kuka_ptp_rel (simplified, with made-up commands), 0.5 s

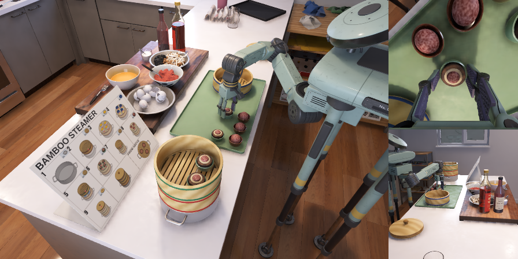R joints 41 106 -66 128 -62 99 -73, 522 152 37, 0 -1 -100, 25 97 -1, 57. Torso joints 599. Base. Camera 11 974 809, 48 -55 -68, -75 -66 0

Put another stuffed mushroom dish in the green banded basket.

PTP_REL {A1 -0.14, A2 0.97, A3 1.89, A4 -1.51, A5 1.78, A6 1.39, A7 -0.34}
GRIP(49.2)
